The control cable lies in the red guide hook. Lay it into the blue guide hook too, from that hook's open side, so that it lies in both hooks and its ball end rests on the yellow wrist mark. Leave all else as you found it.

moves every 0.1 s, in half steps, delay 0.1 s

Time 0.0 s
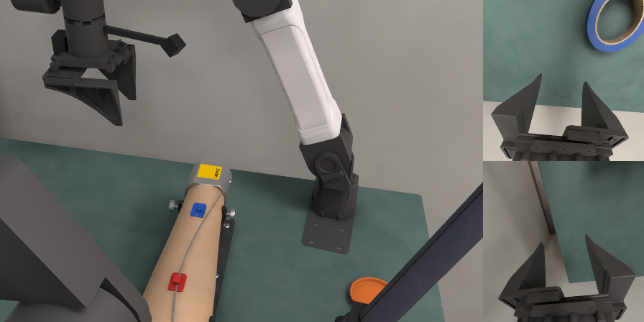C536 R463623446503600499475500403075 L427623302501600500476500403075

hold
R506496495502494502500
R515488486504486504497
R531478470507470507500
R547468454511454513496
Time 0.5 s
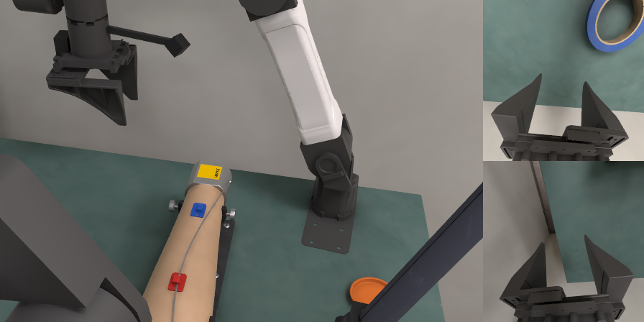C536 R467621443500600502488502401068 L427623302501600500476500403075

R562462439516438516500
R575462429518426520497
R586470420520416520500
R595482417523412522497
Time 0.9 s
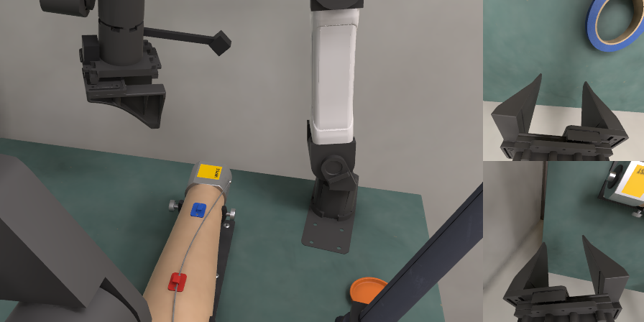C536 R479614430486599509529513405065 L427623302501600500476500403075

R595492415525412521500
R591498417525414521497
R582500422522420520500
R569500432520430518500
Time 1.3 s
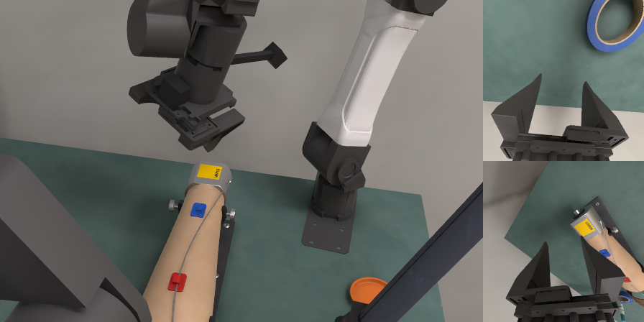C536 R496613413467594509572532439059 L427623302501600500476500403075

R552500446516444514500
R536500464511460511496
R522500481507476507500
hold
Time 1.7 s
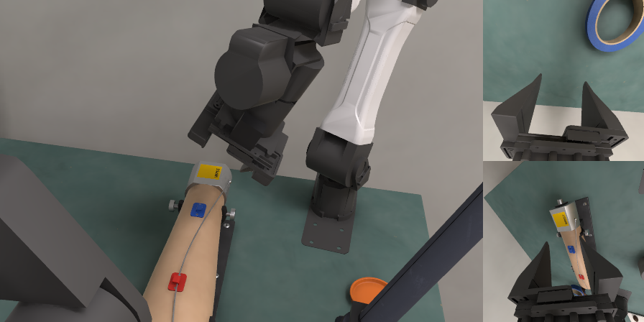C536 R503613404457590505584541464055 L427623302501600500477500403075

hold
hold
R503512494496504498485
R504526485491508495468
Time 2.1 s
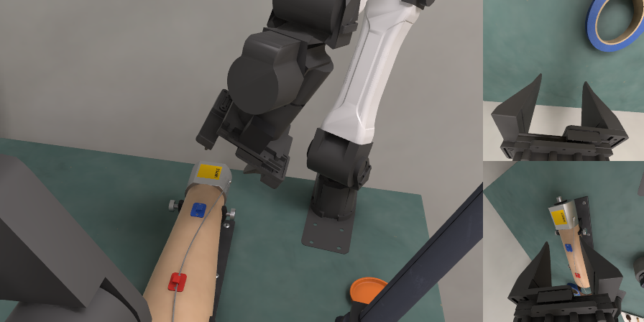C536 R504613403457590504584541465040 L427623302501600500476500403075

R504534479487510495500
R502538478487508495486
R498536482489508495500
R494534487494506497500
